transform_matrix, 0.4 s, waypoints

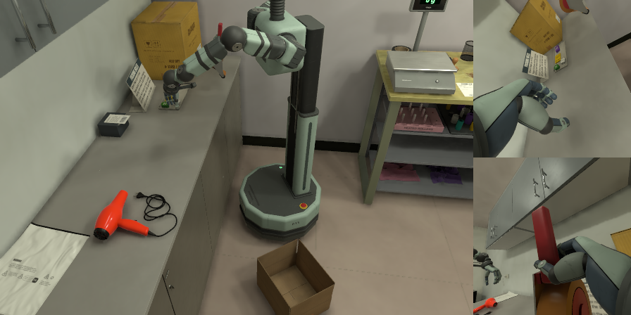R 245 -379 1101, 50 86 -7, 66 -33 68, 8, tips 29 29 102, 18 54 105, 4 45 104, -10 42 101. L 569 108 1058, -1 0 -100, -14 99 0, 39, tips 12 -13 104, 18 -65 105, 3 -65 105, -11 -66 102. Base. Camera 653 1514 1895, -19 -74 -64, -96 28 -4
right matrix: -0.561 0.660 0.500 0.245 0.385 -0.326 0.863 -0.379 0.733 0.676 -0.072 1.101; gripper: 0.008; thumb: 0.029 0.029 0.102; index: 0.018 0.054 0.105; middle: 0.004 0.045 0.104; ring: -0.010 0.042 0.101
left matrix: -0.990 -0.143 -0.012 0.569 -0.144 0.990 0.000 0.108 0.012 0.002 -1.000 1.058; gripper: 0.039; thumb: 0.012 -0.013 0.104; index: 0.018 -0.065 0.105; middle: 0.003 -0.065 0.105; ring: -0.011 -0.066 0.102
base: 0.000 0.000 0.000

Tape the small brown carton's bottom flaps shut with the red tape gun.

right matrix: -0.532 0.539 0.653 0.212 0.513 -0.408 0.755 -0.422 0.674 0.736 -0.060 1.021; gripper: 0.001; thumb: 0.016 0.069 0.074; index: 0.015 0.022 0.087; middle: 0.004 0.032 0.096
left matrix: -0.990 -0.144 -0.012 0.570 -0.144 0.990 -0.001 0.109 0.012 0.000 -1.000 1.058; thumb: 0.013 -0.013 0.104; index: 0.017 -0.065 0.105; middle: 0.004 -0.066 0.105
